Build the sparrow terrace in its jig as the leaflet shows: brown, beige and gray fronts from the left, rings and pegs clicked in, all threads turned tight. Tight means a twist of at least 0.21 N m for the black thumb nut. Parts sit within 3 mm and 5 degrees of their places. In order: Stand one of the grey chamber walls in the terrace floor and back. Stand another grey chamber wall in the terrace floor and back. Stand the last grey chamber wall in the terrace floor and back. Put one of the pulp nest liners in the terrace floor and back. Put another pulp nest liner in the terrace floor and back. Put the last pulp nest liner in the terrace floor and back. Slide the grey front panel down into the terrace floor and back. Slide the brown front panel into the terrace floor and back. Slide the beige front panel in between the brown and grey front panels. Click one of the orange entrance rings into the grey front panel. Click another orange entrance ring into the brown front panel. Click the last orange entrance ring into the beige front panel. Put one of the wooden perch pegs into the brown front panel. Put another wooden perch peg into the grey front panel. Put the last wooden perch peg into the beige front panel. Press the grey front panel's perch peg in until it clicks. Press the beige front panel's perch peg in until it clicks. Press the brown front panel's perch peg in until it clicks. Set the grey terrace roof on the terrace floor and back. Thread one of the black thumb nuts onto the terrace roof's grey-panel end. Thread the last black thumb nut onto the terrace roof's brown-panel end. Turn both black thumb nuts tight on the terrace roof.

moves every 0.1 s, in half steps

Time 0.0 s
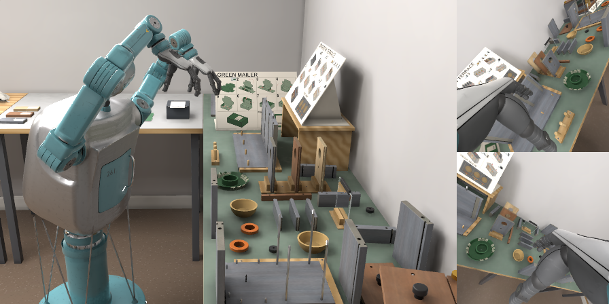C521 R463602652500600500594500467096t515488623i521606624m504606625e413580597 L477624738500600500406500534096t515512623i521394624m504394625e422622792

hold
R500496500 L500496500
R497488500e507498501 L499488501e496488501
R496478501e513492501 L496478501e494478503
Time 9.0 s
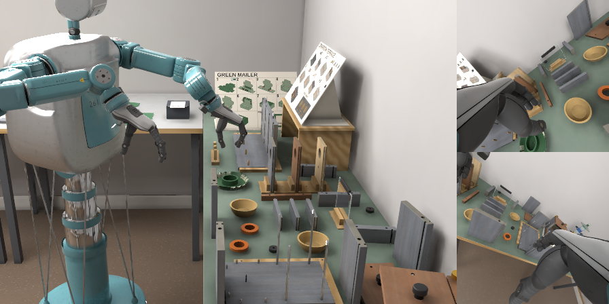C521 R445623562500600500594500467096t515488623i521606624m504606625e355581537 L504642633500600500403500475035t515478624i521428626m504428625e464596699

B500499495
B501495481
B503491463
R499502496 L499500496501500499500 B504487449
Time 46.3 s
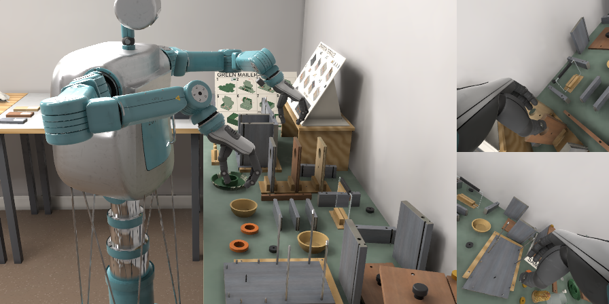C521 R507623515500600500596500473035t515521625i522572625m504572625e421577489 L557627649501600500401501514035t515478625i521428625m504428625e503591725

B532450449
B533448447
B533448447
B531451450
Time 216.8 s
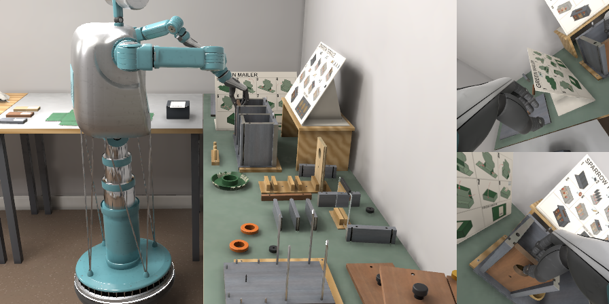C521 R514654792502600499600498505006t515536624i523558625m506558625e486588720 L463623866500600500406500466022t515472625i521435626m504435626e377594891

Rt502514495i499492497m499493497
Rt500499500i500499500m500499500
Ri500501500m500501500
Rt500499500i500502500m500502500
Rt500499500i500503500m500503500
Rt500498500i500503500m500503500
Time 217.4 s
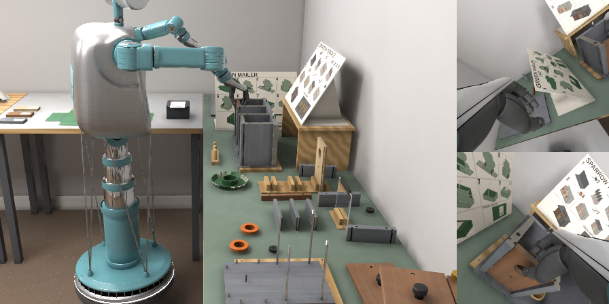C521 R514655792502600499600498505011t515534624i524560626m506560625e486588720 L463623866500600500406500466022t515472625i521435626m504435626e377594891

Rt500491500i500508500m500508500
Ri500508500
hold
hold
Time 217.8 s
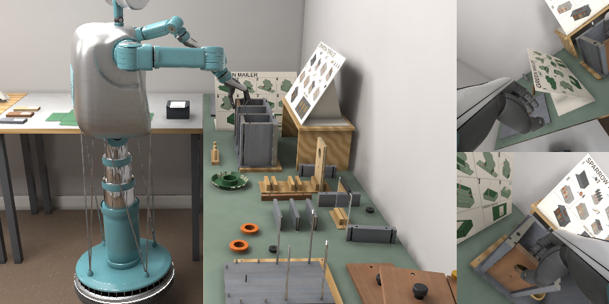C521 R514655792502600499600498505026t515526624i523567626m506567625e486588720 L463623866500600500406500466022t515472625i521435626m504435626e377594891

Rm500501500
hold
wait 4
R500486500
R500458500
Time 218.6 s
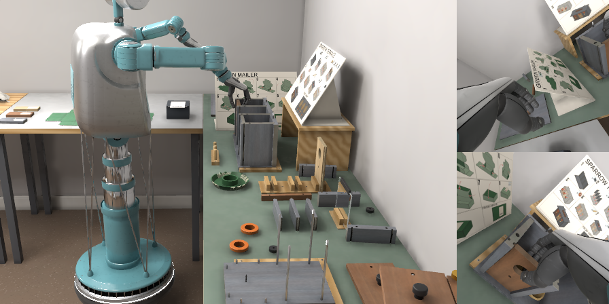C521 R514653792502600499600498505029t515525624i524569626m506568625e486588720 L463623866500600500406500466022t515472625i521435626m504435626e377594891

R503436492
R507426476e506454469
R514436449
R524460419
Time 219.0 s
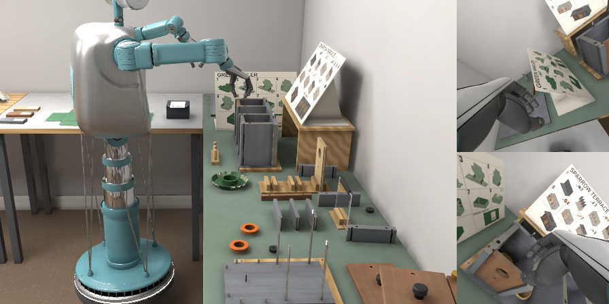C521 R516639785502600499600498505029t515525624i524569626m506568625e487580713 L463623866500600500406500466022t515472625i521435626m504435626e377594891

R528480398
R531488393e497488393
R530486394e490486400
R530486394e483488401
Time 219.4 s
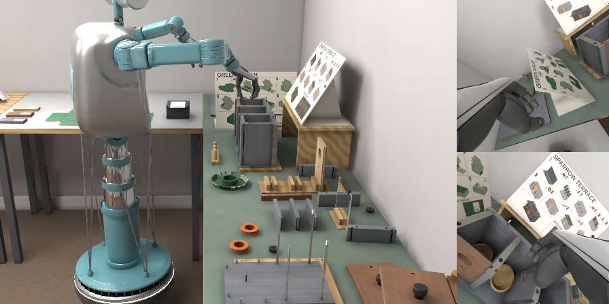C521 R522636762502600499600498505029t515525624i524569626m506568625e487577691 L463623866500600500406500466022t515472625i521435626m504435626e377593891

R531488395500500503500
R534488395
R537492395
R543494398500502500500
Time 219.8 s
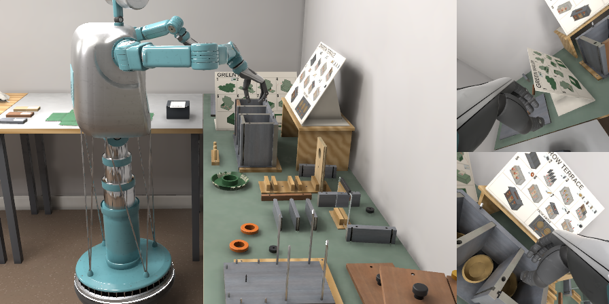C521 R530634740501600500600499505029t515525624i524569626m506568625e481577672 L463623866500600500406500466022t515472625i521435626m504435626e377593891

R550500402e468504436
R557508404e470504448
R562510407e476504462
R565512410
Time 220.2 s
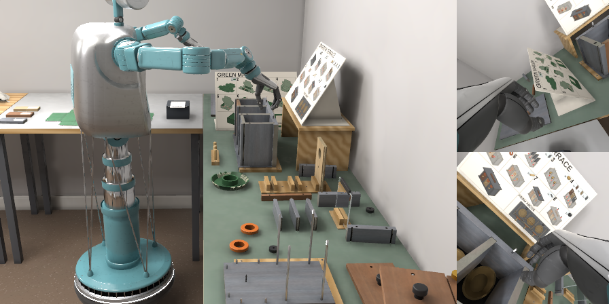C521 R540635722501600500600499504029t515525624i524569626m506568625e475578660 L463623866500600500406500466022t515472625i521435626m504435626e377593891

R565514412500500500500
R565516412
R568514412
R567516411500500500500
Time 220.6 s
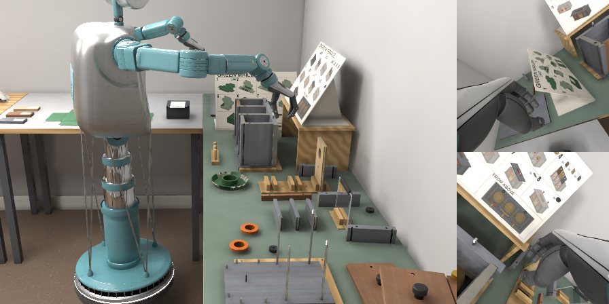C521 R554638704501600500600499505029t515525624i524569626m506568625e473581657 L463623866500600500406500466022t515472625i521435626m504435626e377593890

R565514412
R565514415
R557512427
R545510441500502500500
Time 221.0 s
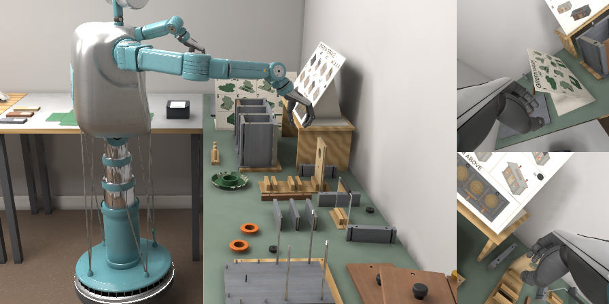C521 R567641686500600500600500505029t515525624i524569626m506568625e475584660 L463623866500600500406500466022t515472625i521435626m504435626e377593890

R528506460
hold
R503502497
R500500500
hold
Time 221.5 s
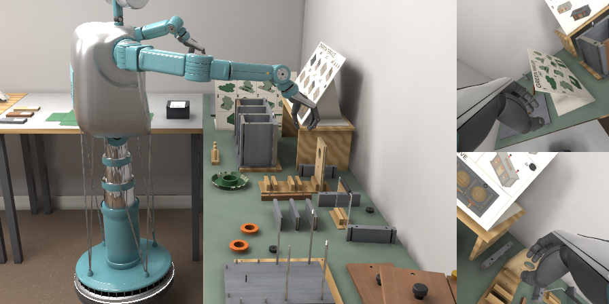C521 R571641681500600500600500504029t515525624i524569626m506568625e477585663 L463623866500600500406500466022t515472625i521435626m504435626e377593890

B500499500
B506492500
B516481500
B523472500
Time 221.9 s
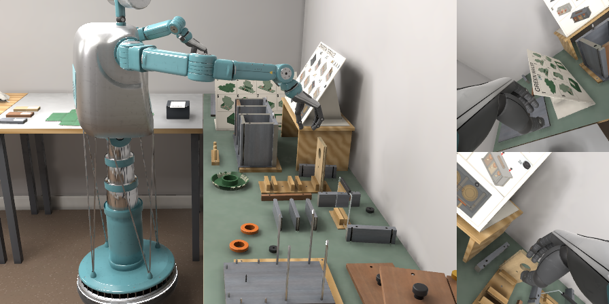C521 R576641678501600500600499504029t515525624i524569626m506568625e481585660 L468623863501600500406501466022t515472625i521435626m504435626e381593888

B525469500
B521475500
B512487500
hold
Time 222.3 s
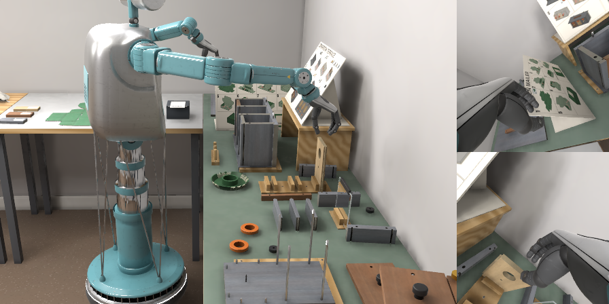C521 R588642671500600501600500504029t515525624i524569626m506568625e493585653 L480623856500600501406500466022t515472625i521435626m504435626e393593881

hold
hold
hold
hold
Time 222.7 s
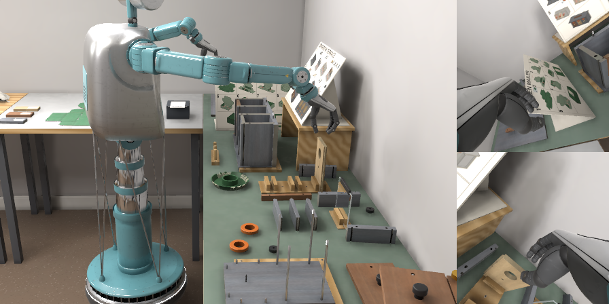C521 R587642672500600500600500504029t515525624i524569626m506568625e492585653 L479623857500600500406500466022t515472625i521435626m504435626e392593881

hold
hold
hold
hold
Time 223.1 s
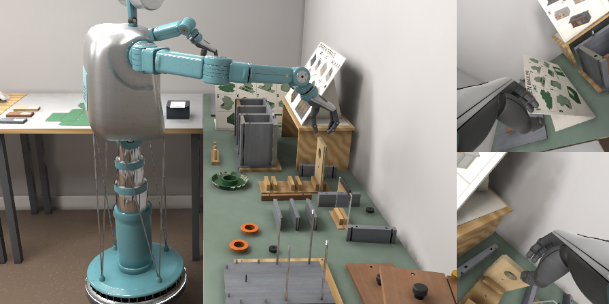C521 R587641672500600500600500504029t515525624i524569626m506568625e492585653 L479623857500600500406500466022t515472625i521435626m504435626e392593881

R503520497
R503542497500498500500
R503554497
R501554499
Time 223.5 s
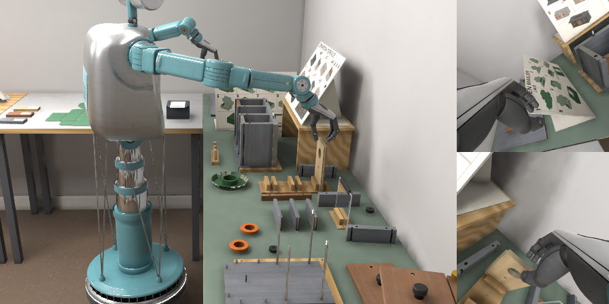C521 R587650672500600500600500504029t515525624i524569626m506568625e493588655 L479623857500600500406500466022t515472625i521435626m504435626e392593881

R500548500
R500536500
R500520500
hold
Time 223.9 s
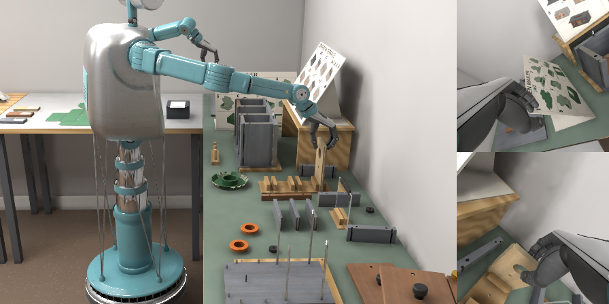C521 R587656672500600500600500504029t515525624i524569626m506568625e494592656 L479623857500600500406500466022t515472625i521435626m504435626e392593881

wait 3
Rt501503500i500496500m500497500
Rt501505500i500494500m500495500
Rt500505500i500494500m500495500
Rt500505500i500494500m500495500
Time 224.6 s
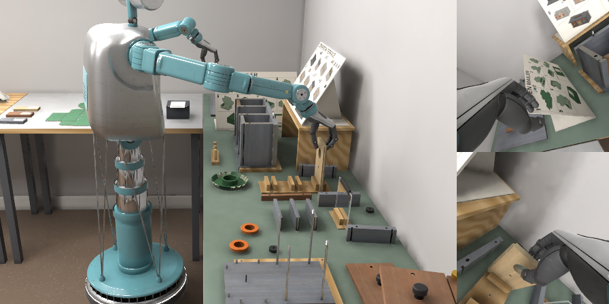C521 R587656672500600500600500504022t515528624i524564626m506565625e494592656 L479623857500600500406500466022t515472625i521435626m504435626e392593881

Rt500504500i500494500m500495500
Rt500504500i500494500m500495500
Rt500504500i500493500m500495500
Rt500504500i500493500m500495500
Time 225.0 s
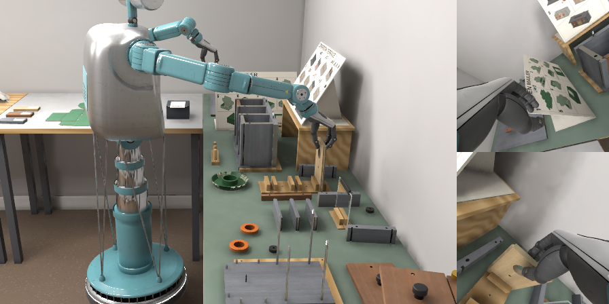C521 R587656672500600500600500504010t515533625i524557626m506558626e494592656 L479623857500600500406500466022t515472625i521435626m504435626e392593881

Rt500499500i500499499m500495500
Rt500506498i499495498m500498499
Rt502518494i498490496m500494496
Rt503528489i497486495m499490494
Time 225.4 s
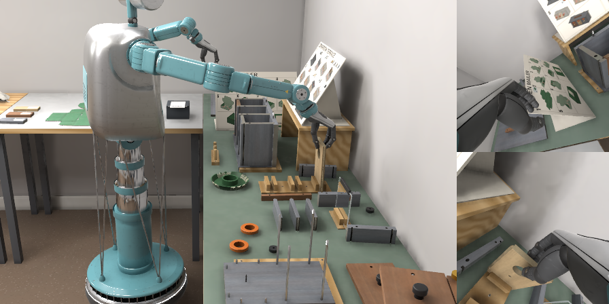C521 R587656672500600500600500504008t515533624i524555626m507556625e494592656 L479623857500600500406500466022t515472625i521435626m504435626e392593881

R500496500t503530487i496484493m499488493
R500474500
R500444500
R500414500
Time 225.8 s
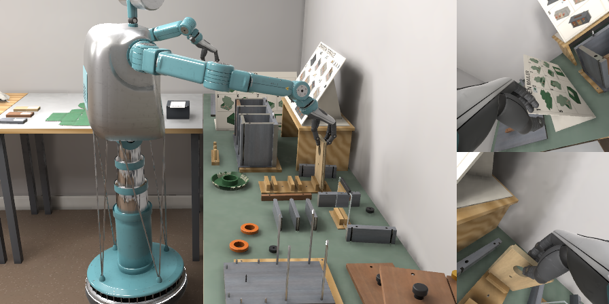C521 R587651672500600500600500504006t515534624i523555626m507556625e493590655 L479623857500600500406500466022t515472625i521435626m504435626e392593881

R494398503e496454484
R482396516e489450477
R465404527499500501500
R448416538
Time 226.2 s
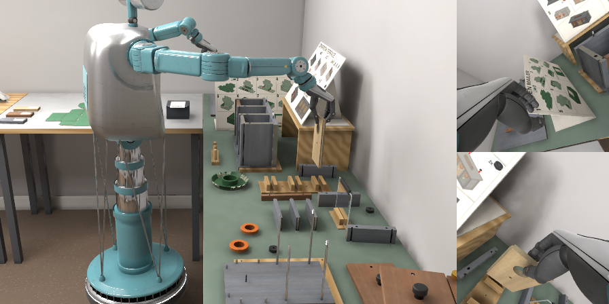C521 R585633674500600500600500505006t515535624i523555626m507556625e490581650 L479623857500600500406500466022t515472625i521435626m504435626e392593881

R438424545497500500500
R436428549
R435428551
R435428551
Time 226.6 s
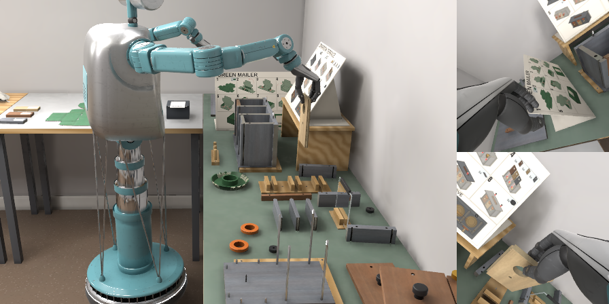C521 R570615684501600498600499505006t515535624i523555626m507556625e485576644 L479623857500600500406500466022t515472625i521435626m504435626e392593881

R433432552499500501500
R433440561e497472503
R431452569499500501500e501474507
R431468578499500501500e507480513
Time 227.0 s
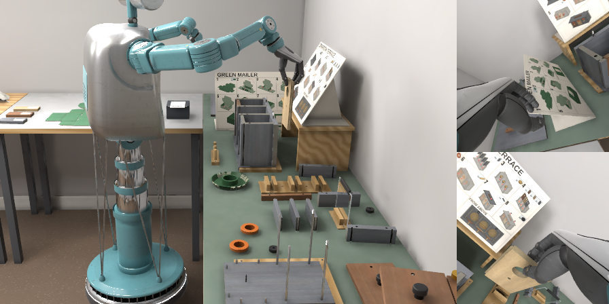C521 R556603696501600497600499504006t514534624i523555626m507556625e484571643 L479623857500600500406500466022t515472625i521435626m504435626e392593881

R432482582496500501500e514478523
R433492586
R433496586
R433496586499500501500
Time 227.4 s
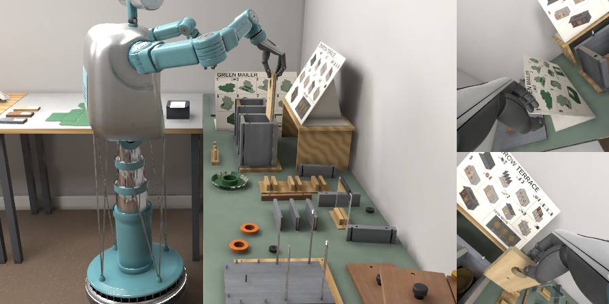C521 R542601714501600495600500504006t514534624i523555626m507556625e487567649 L479623857500600500406500466022t515472625i521435626m504435626e392593881

R433498586497500500500
R435500588497500500500t505528488m498487494e528470562
R436500589497498500500
R440498590496498501500
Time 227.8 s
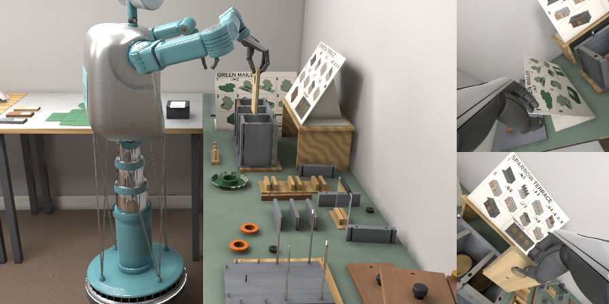C521 R528601732501600493600499505006t514534624i523555626m506556625e493561662 L479623857500600500406500466022t515472625i521435626m504435626e392593881

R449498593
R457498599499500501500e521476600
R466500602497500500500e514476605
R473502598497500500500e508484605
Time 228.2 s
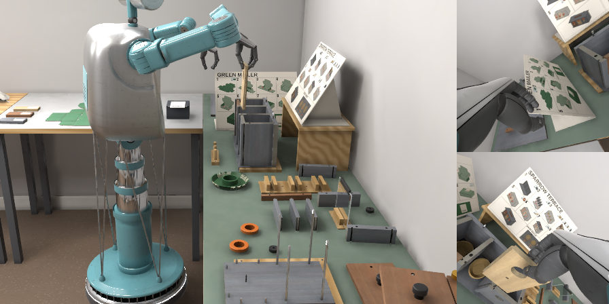C521 R519601752501600491600500505006t515534624i523555626m506556625e498556682 L479623857500600500406500466022t515472625i521435626m504435626e392593881

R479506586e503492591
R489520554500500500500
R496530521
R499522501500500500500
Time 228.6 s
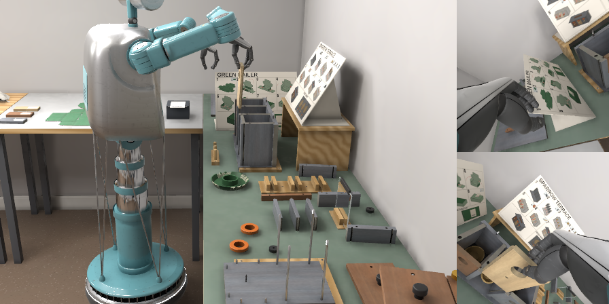C521 R516604765501599489600500505006t515534624i523555626m506556625e499557695 L479623857500600500406500466022t515472625i521435626m504435626e392593881

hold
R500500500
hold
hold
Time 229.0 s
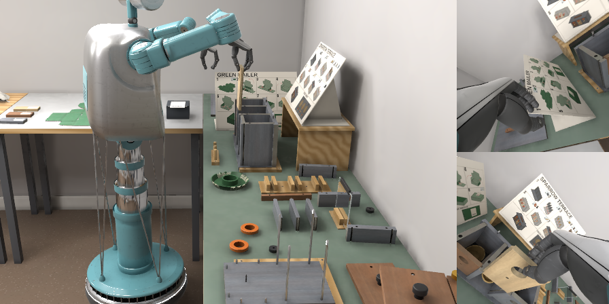C521 R516606765501599489600500505006t515534624i523555626m506556625e499557696 L479623857500600500406500466022t515472625i521435626m504435626e392593881

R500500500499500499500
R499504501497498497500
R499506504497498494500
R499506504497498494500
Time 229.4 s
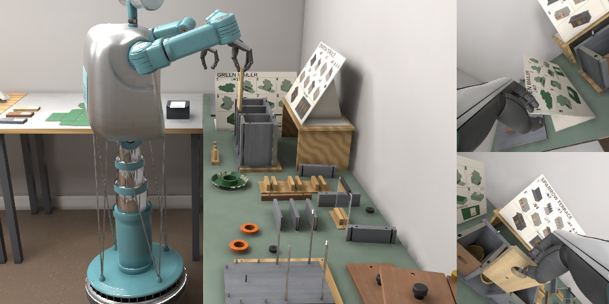C521 R516607765503599488600498505006t515534624i523555626m506556625e499558696 L479623857500600500406500466022t515472625i521435626m504435626e392593881

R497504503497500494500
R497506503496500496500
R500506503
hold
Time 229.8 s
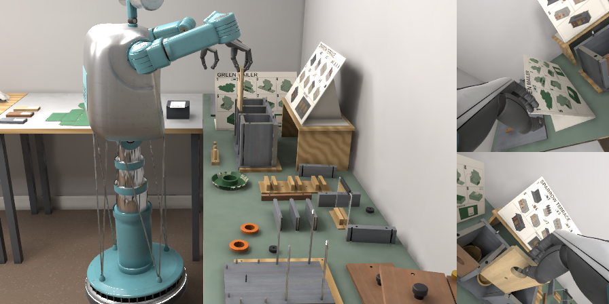C521 R516607765506599486600495506006t514534624i523555626m506556625e499557698 L479623857500600500406500466022t515472625i521435626m504435626e392593881

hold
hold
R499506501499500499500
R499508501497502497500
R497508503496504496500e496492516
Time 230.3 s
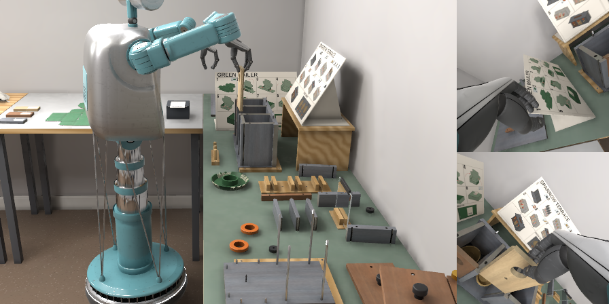C521 R516607765507599485600494505006t514534624i523555626m506556625e499557699 L479623857500600500406500466022t515472625i521435626m504435626e392593881

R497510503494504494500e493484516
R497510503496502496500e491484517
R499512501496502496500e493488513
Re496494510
